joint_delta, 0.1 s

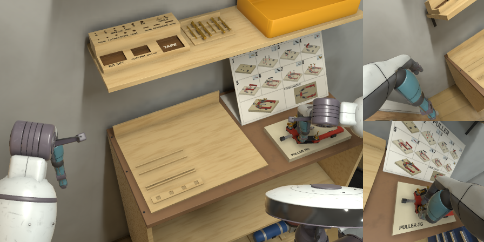R joints 146 75 -103 133 62 -90 87, 627 -346 67, -1 -1 -100, 88 -48 -1, 9, tips 19 36 154, 24 77 155, 9 54 93. L joints 145 80 -71 106 87 -92 26, 644 496 316, 0 0 -100, -100 0 0, 119, tips 22 14 152, 30 -130 154, 6 -130 154. Torso joints 283. Base. Camera -136 444 1195, 64 -26 -72, -40 -92 -2

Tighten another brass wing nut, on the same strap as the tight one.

R517525503496523558397491t513511498i499499499m499500499 L499501499500500501499500 T501 B500500500
